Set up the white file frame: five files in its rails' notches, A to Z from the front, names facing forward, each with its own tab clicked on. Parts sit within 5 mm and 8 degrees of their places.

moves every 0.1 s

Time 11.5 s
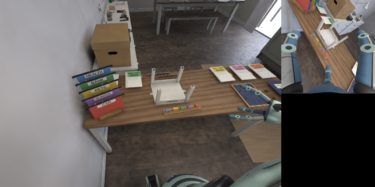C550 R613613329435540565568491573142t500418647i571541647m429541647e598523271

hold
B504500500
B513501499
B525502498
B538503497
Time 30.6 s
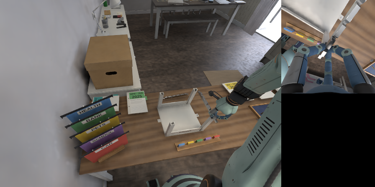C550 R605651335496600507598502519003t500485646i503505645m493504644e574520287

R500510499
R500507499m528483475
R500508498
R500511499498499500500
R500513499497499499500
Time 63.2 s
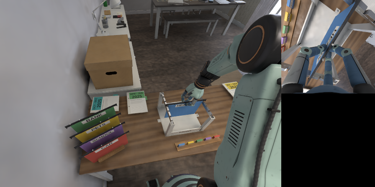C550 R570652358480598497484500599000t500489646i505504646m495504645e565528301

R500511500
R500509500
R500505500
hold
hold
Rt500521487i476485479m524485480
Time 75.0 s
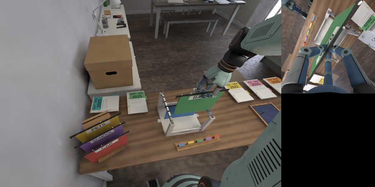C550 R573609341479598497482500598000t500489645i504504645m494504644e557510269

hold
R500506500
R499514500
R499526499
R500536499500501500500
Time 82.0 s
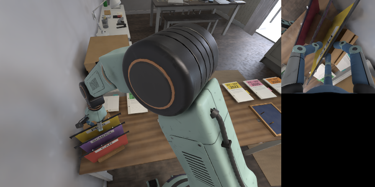C550 R445643317482598489448500586032t500476647i521512647m479512646e511527284

hold
Rt500505500i496498500m504498500
Rt500505500i496497500m504497500
Rt500505500i496497500m504497500
Rt500505500i496497500m504497500
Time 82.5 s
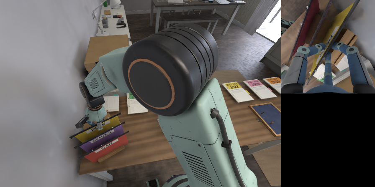C550 R445643317482598489448500586017t500484647i515508647m485508647e511527284

Rt500505500i495498500m505498500
Rt500505500i495498500m505498500
Rt500505500i495498500m505498500
Rt500500499i495497500m505497500
Rt500499499i495496499m500499499
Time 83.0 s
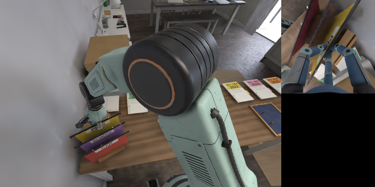C550 R445643317482598489448500586007t500487647i509506648m491506647e511526284

Ri494496499
Rt500507497i493495495m508494495
Rt500519491i481488485m522487486
Rt500528483i471482472m531482474
Rt500529481i469481469m532481470
R500499500
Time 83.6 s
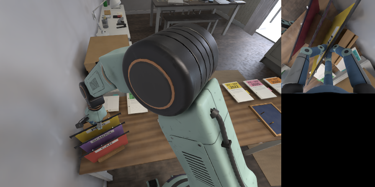C550 R445643317482598489448500586000t500490646i505504646m495504645e511527284

R500495500
R500489501i470481470
R501480500
R500475500
R500478500m530481471
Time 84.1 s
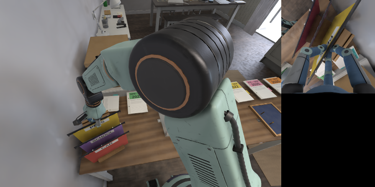C550 R445636317482598489448500586000t500490646i505504646m495504645e514524282

R500485500
R500493500
hold
hold
R503495501
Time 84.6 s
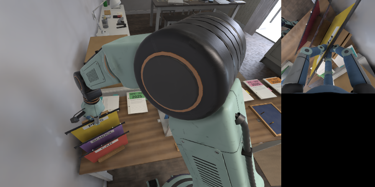C550 R445632317482598489448500586000t500490646i505504646m495504645e516522280

R509489504
R521484508
R532482513500501500500
R540481516500503499500
R545482518500504499500
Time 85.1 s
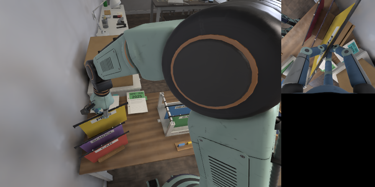C550 R458623322482598490450500587000t500490646i505504646m495504645e525517278

R547484518500504499500
R548485518500505499500
R548485519500505499500
R548486519500505499500
R547487519500505499500
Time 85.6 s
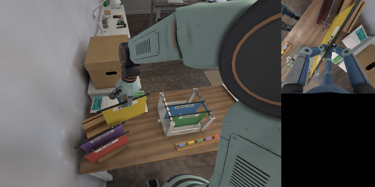C550 R484615333481598491458500591000t500490646i505504646m495504645e538512274

R547488519500505499500
R548488519500505499500
R548488519500505499500
R547488519500505499500
R547487519500505499500
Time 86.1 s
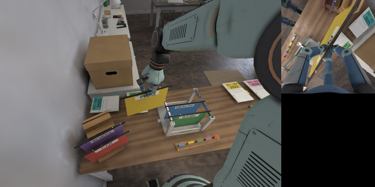C550 R511608344480598493467500594000t500490646i505504646m495504645e545511272

R547487519500504499500
R548488519500505499500
R548489520500505499500
R548489520501505499500
R549491520500505499500
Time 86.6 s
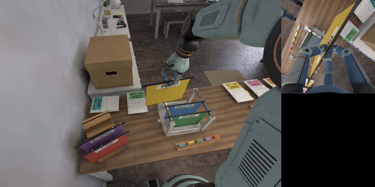C550 R537602354480598495475500597000t500490646i505504646m495504645e551512275

R549493519500505499500
R549497520500504499500
R547502519500504499500
R543510517500503500500
R535517514501502500500
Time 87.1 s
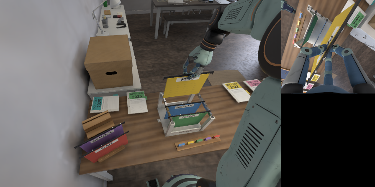C550 R562602365479598496483500599000t500490646i505504646m495504645e558516285

R521518509
R508515504500501499500
R501508500
hold
hold
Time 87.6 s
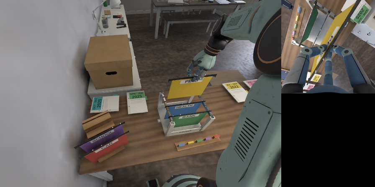C550 R568608367480598497484500599000t500490646i505504646m495504645e561519289

hold
R500506500500499500500
R501514499
R501526499
R501536500
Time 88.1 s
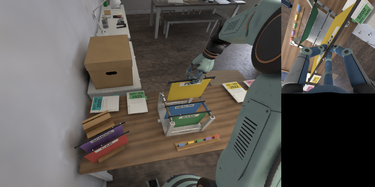C550 R569615367480598496484500599000t500490646i505504646m495504645e561520291

R500542500
R500545500
R500547500501499500500
R500546500
R500542500
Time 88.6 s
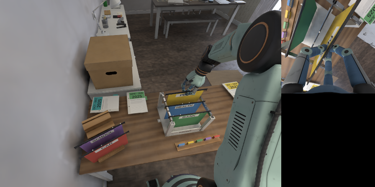C550 R568640367480598497483500598000t500490646i505504646m495504645e564527300

R500537499
R500529499
R500520500
R500513500
R500510500
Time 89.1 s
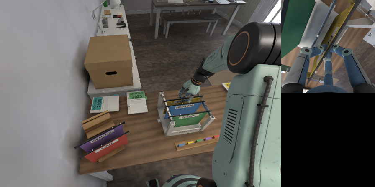C550 R569654367480598497483500599000t500490646i505504646m495504645e565533307

R499506500
hold
hold
hold
Rt500515492i483489487m517489488
Rt500499500i499500500m501500500
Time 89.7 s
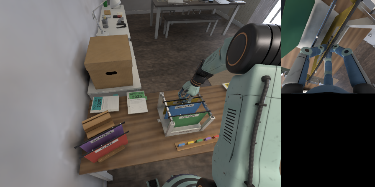C550 R568656367480598497483500599000t500489646i505504646m495504645e565534307

Rt500498500i502501500m498501500
Rt500496500i503502500m497502500
Rt500492500i509504500m492504500
Rt500491500m492503501
Rt500492500i507503500m493503501
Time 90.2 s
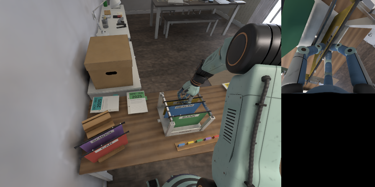C550 R568656367480598497483500599016t500482646i512508646m488508646e565534307

Rt500494500i504501500
R500497500m498501500
R500491500t500495501
R498482500t500491501i505503500m495502500
R495473498t500497501
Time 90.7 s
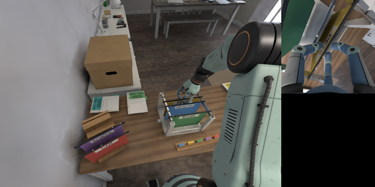C550 R568651367480598497483500599027t500474646i517510646m483510646e564532305

R484472492t500501500
R468479484500499500500m498501500
R457487479500497500500t500502500
R453491477499496500500
R453494476499495500500
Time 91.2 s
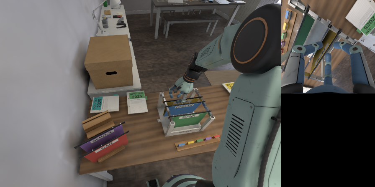C550 R551641358481598496479500598033t500475647i521512646m479512646e556522295

R452496477500495501500
R452497477500495501500
R453497476499495501500
R453497476499495501500
R453497477500495501500
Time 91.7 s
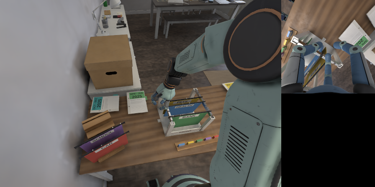C550 R524639345481598494470500595033t500475647i521512646m479512646e546517286

R452498477500495501500
R451498476500495501500
R452498476499495501500
R453498477499495501500
R452498477500494501500
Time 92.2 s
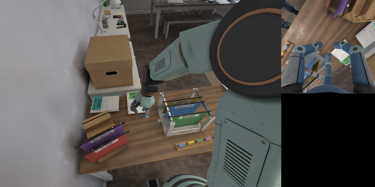C550 R498638332482598492461500592033t500475647i521512646m479512646e538515281

R452498477500495501500
R452499476499495501500
R452499476499495501500
R452500477500495501500
R452501477500495501500
